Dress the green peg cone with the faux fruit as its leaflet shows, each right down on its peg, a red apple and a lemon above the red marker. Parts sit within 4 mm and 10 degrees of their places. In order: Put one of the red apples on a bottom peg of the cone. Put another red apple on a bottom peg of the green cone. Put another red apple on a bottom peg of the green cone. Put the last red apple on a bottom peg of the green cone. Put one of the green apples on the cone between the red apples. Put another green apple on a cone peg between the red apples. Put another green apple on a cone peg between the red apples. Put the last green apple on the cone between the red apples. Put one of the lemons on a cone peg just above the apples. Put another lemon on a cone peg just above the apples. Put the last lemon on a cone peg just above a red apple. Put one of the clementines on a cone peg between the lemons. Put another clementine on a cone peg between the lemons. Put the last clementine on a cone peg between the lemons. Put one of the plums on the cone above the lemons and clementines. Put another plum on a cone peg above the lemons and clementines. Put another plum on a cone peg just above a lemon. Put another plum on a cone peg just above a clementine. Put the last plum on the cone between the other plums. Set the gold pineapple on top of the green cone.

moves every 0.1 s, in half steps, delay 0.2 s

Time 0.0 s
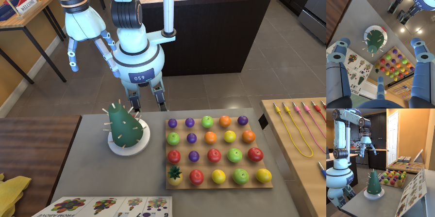C553 R448571354500600500597500525142t500418647i571541647m429541647e459482436

hold
B501502500
B502507500
B504513500
B507519500
B509524499
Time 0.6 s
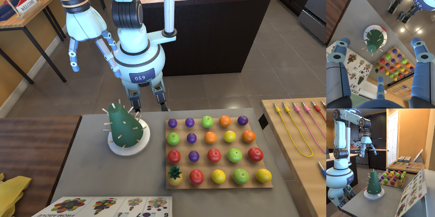C553 R451571354500600500597500525142t500418647i571541647m429541647e462482436

B510529499
B511532500
B512534500
B512534499
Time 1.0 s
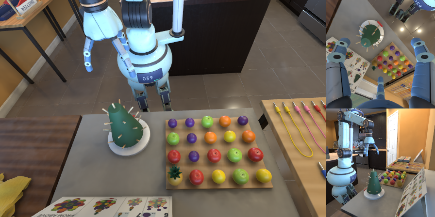C553 R464571353500600500597500525142t500418647i571541647m429541647e474482435

B512533499
B511531500
B510528500
B508523499
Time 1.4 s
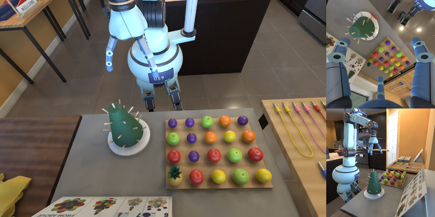C553 R480571351500600500597500524142t500418647i571541647m429541647e490482433

B506517499
B504511500
B502505500
hold
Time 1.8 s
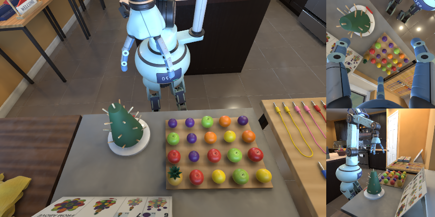C553 R488571350500600500597500524142t500418647i571541647m429541647e499482432

hold
R512514488502502499500t500509500i492495500m508495500
R529530475504504500500t500512500i490494500m510494500
R543546459505504501500t500511500i491495500m509495500
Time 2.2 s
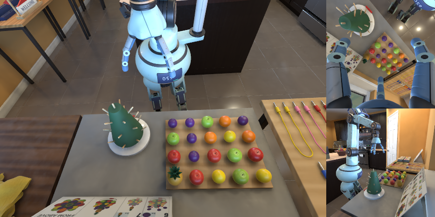C553 R489572350500600501597500523142t500420647i569540647m431540647e499482431

R551556453507506503500t500508499i491495499m509495499
R558562448505508501500t500506500i491495500m509495500
R562564448504506502500t500505500i491495500m509495500
R564566447504506502500t500506500i490494500m510494500
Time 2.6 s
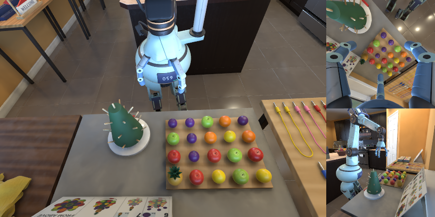C553 R500583340498600506598501519113t500434647i555532647m445532647e499485415

R564566447502506503500t500507500i490494500m510494500
R561566451502506503500t500508500i490494500m510494500
R563568450502506503500t500508500i490494500m510494500
R562570452499508503500t500508500i490495500m510495500
